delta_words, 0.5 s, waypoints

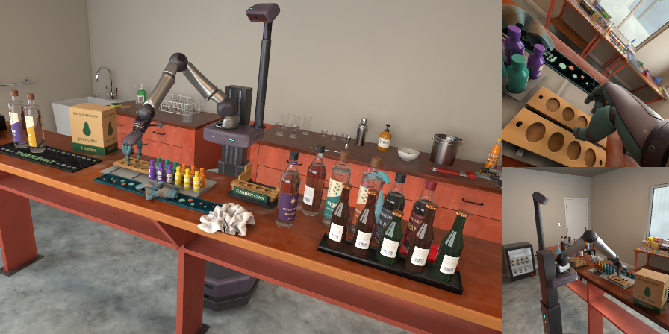R -512 611 1591, -2 100 -3, -40 -4 -92, 36, tips 15 12 124, 15 81 125, 6 44 74, -10 40 66, -22 39 59. Base. Camera 674, 3 35 93, 100 -9 0

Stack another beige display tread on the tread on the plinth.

R down 20 near 2 tipnear 4 tipleft 1 open 1t500500500i500500500m500500500r500500499l500500499 B500501500
